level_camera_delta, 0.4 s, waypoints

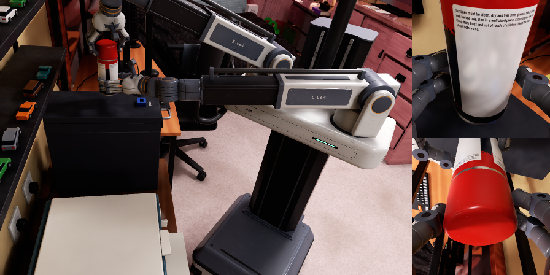R -271 403 990, -20 92 35, -87 0 -50, 58, tips 0 -39 145, 12 35 146, -12 35 146. L -264 509 987, -85 21 49, 50 0 87, 60, tips 0 41 145, 12 -37 147, -12 -37 147. Camera 832, 8 58 81, 99 -13 0

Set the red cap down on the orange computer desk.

R500495500500500500486t500531492i500475494m500475494 L500500500500500500483t500468492i500525494m500525494
